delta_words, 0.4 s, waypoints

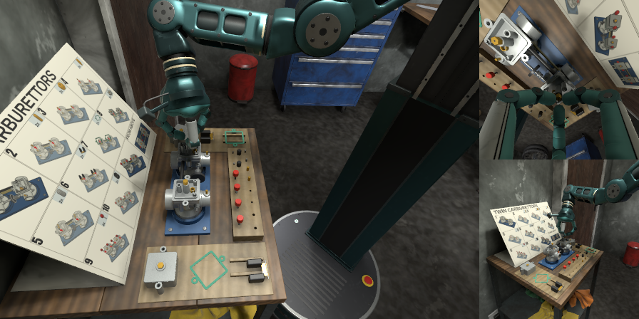R -86 401 441, 0 100 0, -37 0 93, 13, tips 0 -15 136, 13 7 136, -13 7 136. Base. Camera 520, 5 72 69, 100 -8 0

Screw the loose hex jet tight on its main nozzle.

R right 0 ccw 5 close 1t500500500i500500500m500500500 B500500500
